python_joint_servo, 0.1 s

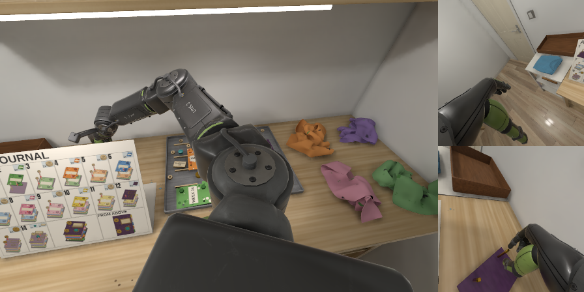R joints 86 54 -116 61 -98 29 -137, 619 -467 63, 4 10 -99, 94 -35 0, 13, tips 14 27 124, 16 66 126, 6 44 74, -10 40 66, -22 39 59. L joints 126 44 -82 87 89 -98 44, 498 221 524, 0 0 -100, -100 0 0, 96, tips 15 12 123, 21 -106 124, 4 -106 125, -13 -107 122, -28 -104 102. Torso joints 449. Base. Head -75 45. Camera 45 -80 621, 18 -69 -70, -97 -26 0
right.servo_j([1.497, 0.938, -2.024, 1.060, -1.717, 0.499, -2.394])
right.gripper.move(0.013)
right.move_thumb(0.014, 0.027, 0.124)
right.move_index(0.016, 0.066, 0.126)
right.move_middle(0.006, 0.044, 0.074)
right.move_ring(-0.010, 0.040, 0.066)
right.move_little(-0.022, 0.039, 0.059)
left.servo_j([2.205, 0.759, -1.427, 1.522, 1.556, -1.705, 0.762])
left.gripper.move(0.096)
left.move_thumb(0.015, 0.012, 0.123)
left.move_index(0.021, -0.106, 0.124)
left.move_middle(0.004, -0.106, 0.125)
left.move_ring(-0.013, -0.107, 0.122)
left.move_little(-0.028, -0.104, 0.102)
torso.move(0.449)
base.move(0.000, 0.000, 0.000)
head.move(-1.309, 0.779)

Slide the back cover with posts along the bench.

right.servo_j([1.472, 0.951, -1.986, 1.049, -1.623, 0.474, -2.483])
right.move_index(0.016, 0.066, 0.125)
right.move_little(-0.021, 0.039, 0.058)
